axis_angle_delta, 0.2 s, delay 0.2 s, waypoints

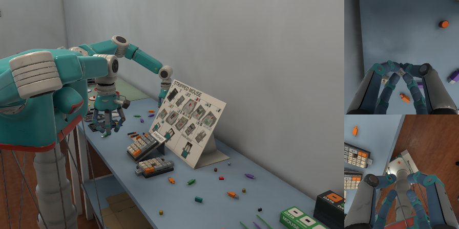R 336 -185 262, 1 -1 -100, -97 -24 0, 29, tips 0 -21 123, 22 0 123, 0 21 123, -21 0 123. L 419 568 54, 1 0 -100, 2 -100 0, 11, tips 0 11 123, 13 0 123, 0 -13 122, -12 0 123. Base. Camera 660 -1132 702, -11 92 -37, 99 12 1

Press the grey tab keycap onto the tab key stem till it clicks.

right position: 0.0 0.0 0.0; rotation: 0.73 -0.12 -0.67 0.6; thumb: 0.0 0.0 0.0; index: 0.0 0.0 0.0; middle: 0.0 0.1 0.0; ring: 0.0 0.0 0.0
left position: -0.5 0.4 5.8; rotation: 0.14 0.24 0.96 1.2; gripper: 0.0; thumb: 0.0 -0.6 -0.3; index: -1.1 0.0 -0.5; middle: 0.0 0.8 -0.4; ring: 1.0 0.0 -0.5
base: -0.1 0.0 0.0
